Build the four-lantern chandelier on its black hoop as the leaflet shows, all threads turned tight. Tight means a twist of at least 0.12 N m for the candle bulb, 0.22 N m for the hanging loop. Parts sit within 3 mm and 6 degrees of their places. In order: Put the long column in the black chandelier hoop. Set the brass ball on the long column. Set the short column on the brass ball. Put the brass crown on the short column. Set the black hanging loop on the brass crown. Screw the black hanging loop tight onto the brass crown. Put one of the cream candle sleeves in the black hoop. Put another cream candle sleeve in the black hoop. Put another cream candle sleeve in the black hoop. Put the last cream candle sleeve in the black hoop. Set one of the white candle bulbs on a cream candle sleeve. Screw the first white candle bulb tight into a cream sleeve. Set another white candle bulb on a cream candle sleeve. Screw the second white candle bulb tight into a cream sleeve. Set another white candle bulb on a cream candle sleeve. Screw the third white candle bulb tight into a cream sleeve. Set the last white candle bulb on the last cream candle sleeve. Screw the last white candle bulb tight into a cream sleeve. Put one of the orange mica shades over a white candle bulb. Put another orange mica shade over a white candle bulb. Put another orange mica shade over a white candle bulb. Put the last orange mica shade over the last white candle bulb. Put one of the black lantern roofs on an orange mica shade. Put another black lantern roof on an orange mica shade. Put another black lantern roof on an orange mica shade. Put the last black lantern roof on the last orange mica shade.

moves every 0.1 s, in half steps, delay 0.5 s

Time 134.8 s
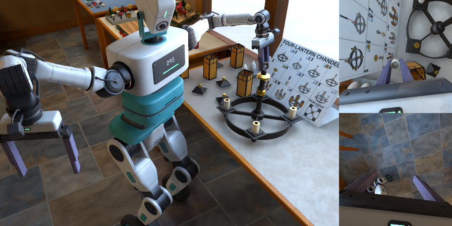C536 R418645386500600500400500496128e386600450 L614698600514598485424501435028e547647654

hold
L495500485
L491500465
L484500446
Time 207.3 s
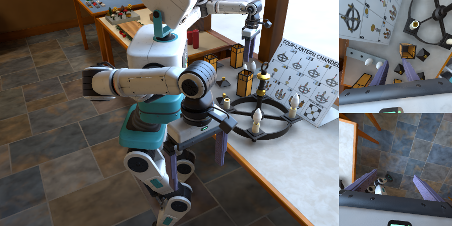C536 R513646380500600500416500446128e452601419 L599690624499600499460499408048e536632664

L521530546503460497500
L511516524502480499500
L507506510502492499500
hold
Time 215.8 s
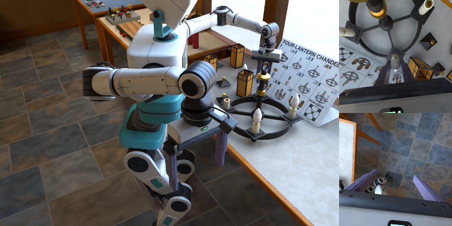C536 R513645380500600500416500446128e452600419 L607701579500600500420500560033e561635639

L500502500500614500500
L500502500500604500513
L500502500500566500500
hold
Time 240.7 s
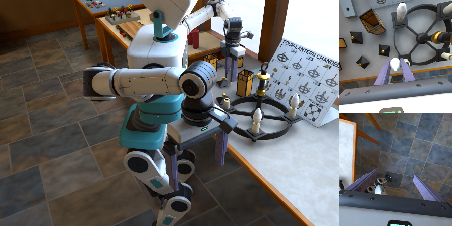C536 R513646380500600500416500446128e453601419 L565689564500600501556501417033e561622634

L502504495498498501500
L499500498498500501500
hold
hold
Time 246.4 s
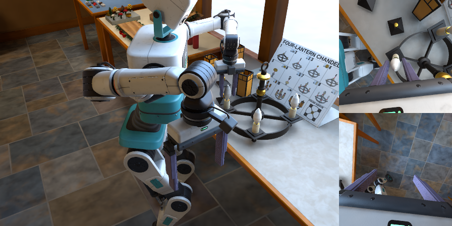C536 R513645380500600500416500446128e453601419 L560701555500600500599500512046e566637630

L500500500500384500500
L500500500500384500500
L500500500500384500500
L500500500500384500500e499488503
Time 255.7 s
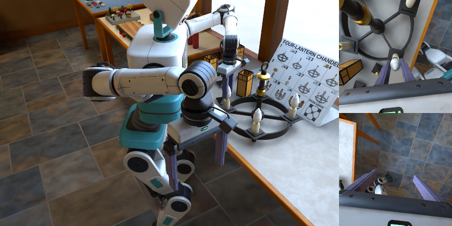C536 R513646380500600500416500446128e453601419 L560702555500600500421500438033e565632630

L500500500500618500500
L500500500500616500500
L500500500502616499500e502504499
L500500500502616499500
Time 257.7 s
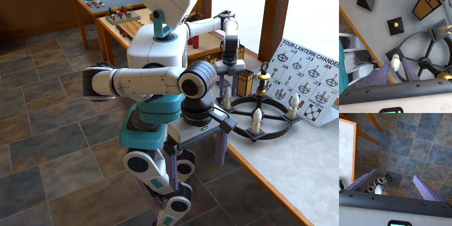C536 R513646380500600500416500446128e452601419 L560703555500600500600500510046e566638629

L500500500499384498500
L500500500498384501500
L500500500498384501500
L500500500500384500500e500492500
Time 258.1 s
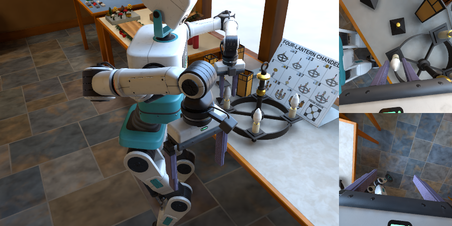C536 R513645380500600500416500446128e452601419 L560703555500600500594500534046e566637629

L500500500500384500500
L500500500500384500500
L500500500500384500500e500494500
L500500500500384500500
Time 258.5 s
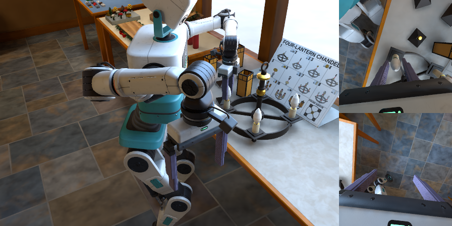C536 R513645380500600500416500446128e452601419 L560703555500600500534500594046e566636630

L500500500498384501500
L500500500497384499500e496486502
L500500500500386500500
L500498500500386500500
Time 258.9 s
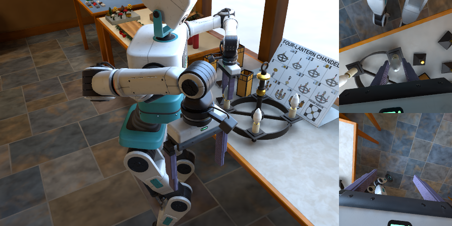C536 R513645380500600500416500446128e452600419 L560703555500600501450500586046e566635629

L500500500500384500500
L500500500500384500500
L500500500500384500500
L500500500499384498500e498488501
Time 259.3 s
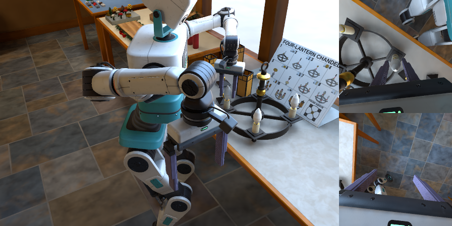C536 R513646380500600500416500446128e453601419 L560703555500600500401500517046e565633629

L500500500499384498460
L500500500500384500460
L500500500500392500460
L500500500500432500500e499492498
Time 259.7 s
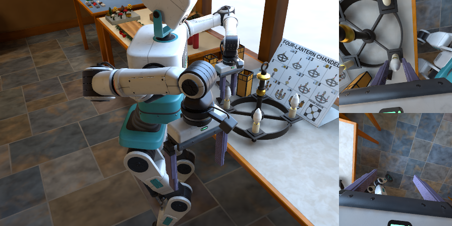C536 R513645380500600500416500446128e453601419 L560703555500600500424500435046e565632629

L500500500500476500490
L500500500500498500490
L500500500500502500490
L500500500500500500500
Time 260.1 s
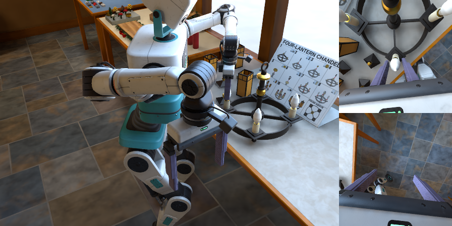C536 R513645380500600500416500446128e452601419 L560703555500600500501500400038e565630629

hold
hold
hold
L500500500500548500500
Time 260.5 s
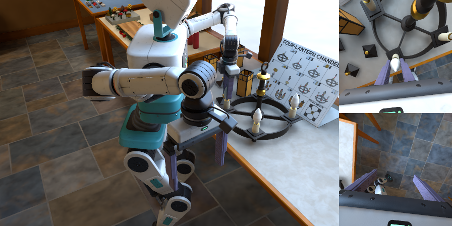C536 R513645380500600500416500446128e452601419 L560703555500600500520500402033e565629629

L500500500500596500500
L500500500500612500500
L500500500500614500500e500504500
L500500500500614500500
L500500500500614500500
L500500500500614500500
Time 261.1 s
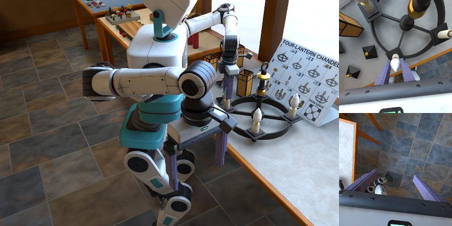C536 R513646380500600500416500446128e452601419 L560703555500600500496500400033e565630629

L500500500502614499500
L500500500502612499500e502504499
L500500500500612500500
L500500500500614500500
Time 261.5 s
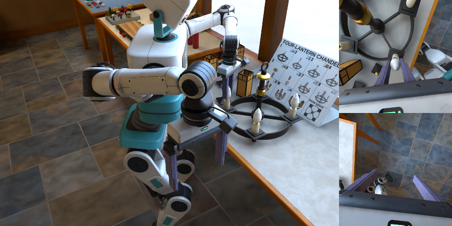C536 R513646380500600500416500446128e453601419 L560703555500600500422500438033e565632630

L500500500502614499500e502504499
L500500500502614499500
L500500500500614500500
L500500500500614500500e500502500
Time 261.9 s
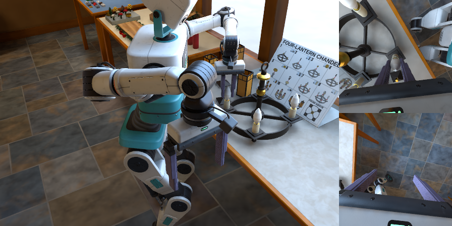C536 R513645380500600500416500446128e453601419 L560703555500600500402500518033e565634630

L500500500500614500500
L500500500500614500500
L500500500500614500500
L500500500502614499500
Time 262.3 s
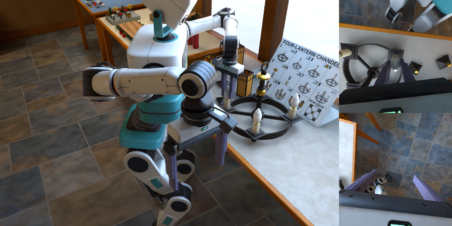C536 R513646380500600500416500446128e453601419 L560703555500600500450500586033e566636630

L500500500502606499500e501498497
L500500500500566500500
L500500500500524500500
hold
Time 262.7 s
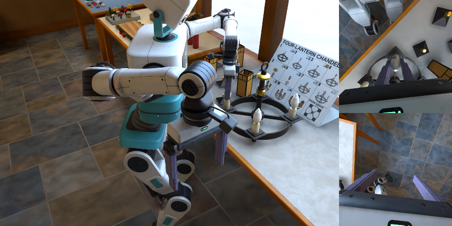C536 R513645380500600500416500446128e452601419 L560703555500600500533500594033e566637630

hold
L500500500500506500522
hold
hold
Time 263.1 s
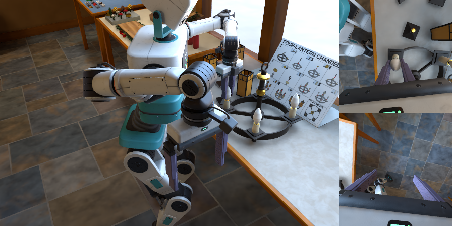C536 R513646380500600500416500446128e453601419 L560703555500600500580500560033e566637630

hold
hold
hold
L500496500
L500478500
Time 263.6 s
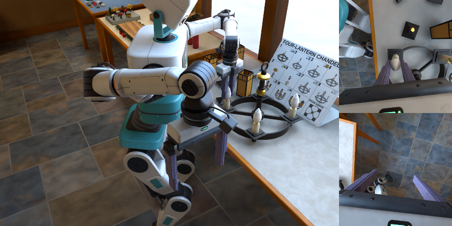C536 R513646380500600500416500446128e453601419 L560703555500600500581500559036e566637630

L500458500500498500500
L501440502502490499500
L503428507502480499500
L512428521500464500500
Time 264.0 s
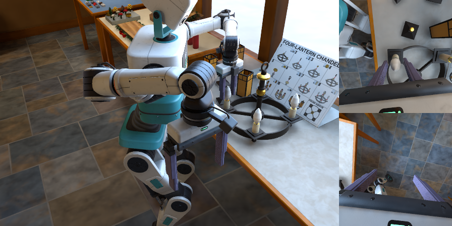C536 R513645380500600500416500446128e453601419 L560703555500600500582500558055e566637630

L523438536500448500531
L534462555500432500500e470478551
L545484574500418500500e460490567
L555508592500408500500
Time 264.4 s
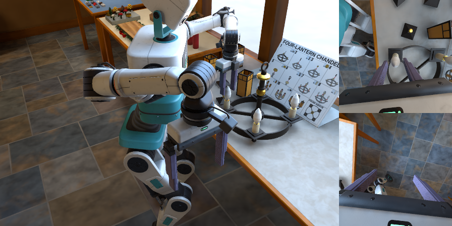C536 R513645380500600500416500446128e453601419 L560693555500600500579499562055e565631630

L562524603500404500500
L564536607500406500500
L562540603500410500500
L561540595502416499500
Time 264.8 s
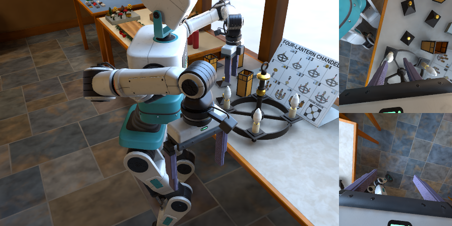C536 R513645380500600500416500446128e452601419 L566681564501600500545500589055e558626641

L557538582502426499500e468510530
L543530560502446499500e480506518
L528518538501464497500
L512508517502482499500
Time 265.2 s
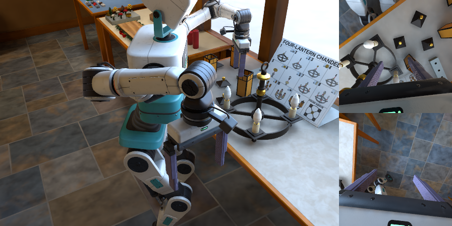C536 R513645380500600500416500446128e453601419 L579687587500600500475500597086e547632656

hold
hold
L500500500
L500502500
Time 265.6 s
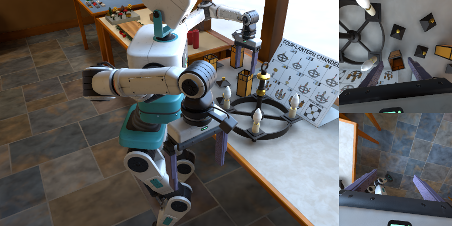C536 R513645380500600500416500446128e452601419 L590694603500600500432500573086e542635660

L502514499
L502530499
L501540497
L502542499
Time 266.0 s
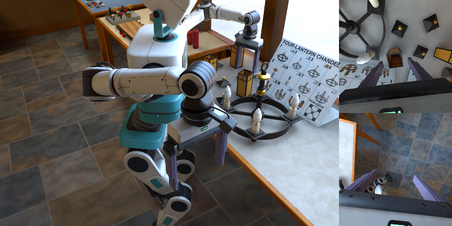C536 R513646380500600500416500446128e452601419 L591695604500600501428500570086e542635660

L500536500
L500528500499500498460
L500518500497500499460
L500506500500500500460
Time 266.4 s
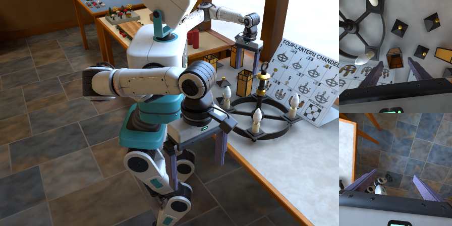C536 R513646380500600500416500446128e452601419 L591699604500600501428499570086e542636660

L500500500500500500500
L500500500500500500460
L500500500500500500460
L500500500500500500490
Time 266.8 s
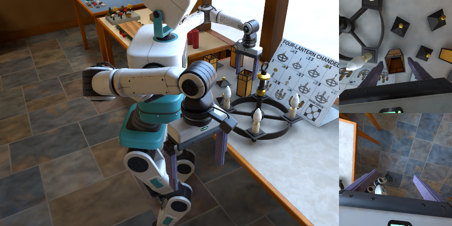C536 R513645380500600500416500446128e452601419 L591707604500600500428500570086e542639661

L500500500500500500490
L500500500500500500490
hold
hold
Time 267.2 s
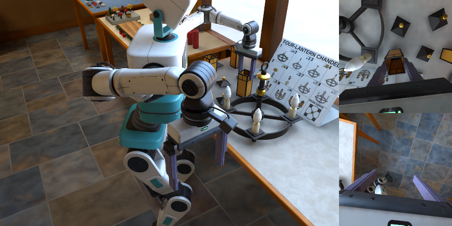C536 R513645380500600500416500446128e452601419 L591707604500600500428500570057e542639660

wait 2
L500478500500502500500
L502452499500504500500
L511422500500510500500
L520400500500518500500
L530384499500522500500e519454478
L539378498500526500500
L542382496502526499500
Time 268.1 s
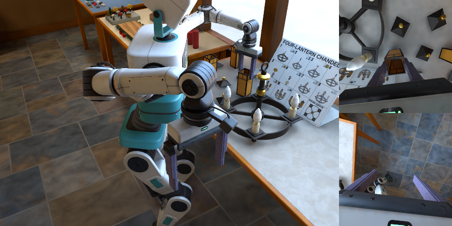C536 R513645380500600500416500446128e452601419 L591702604500600500429500571057e542637660

L541394493502522499500e525444458
L531420495502516499500e514438463
L520446495500510500500e504450474
L510474498499506498500
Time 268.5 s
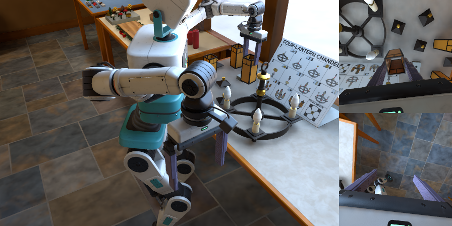C536 R513645380500600500416500446128e452601419 L598678603500600499442501581057e546629656

hold
hold
L500500500
L501500497
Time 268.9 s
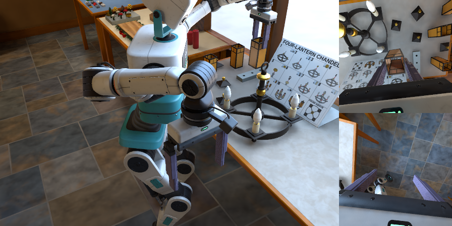C536 R513646380500600500416500446128e452601419 L604660602499600500453500588057e550617648

L501500484e506490489
L503500463e510480478
L505498438e518476463
L507500420
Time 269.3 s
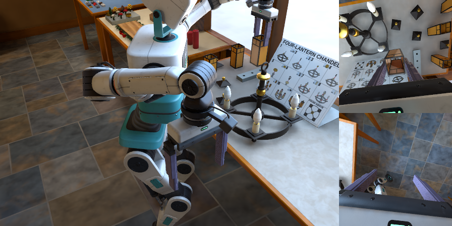C536 R513645380500600500416500446128e452601419 L605659602500600500454500589057e550616648

L507508420
L506516431
L504532456
L502552479
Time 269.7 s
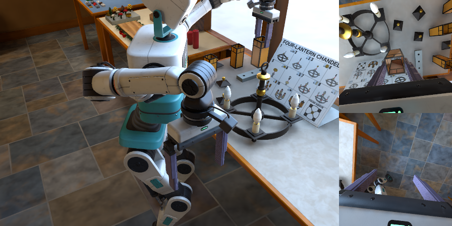C536 R513645380500600500416500446128e452601419 L605659594500600500454500589057e552613643

L500572496
L501584502
L500588500e505530511
L500584500
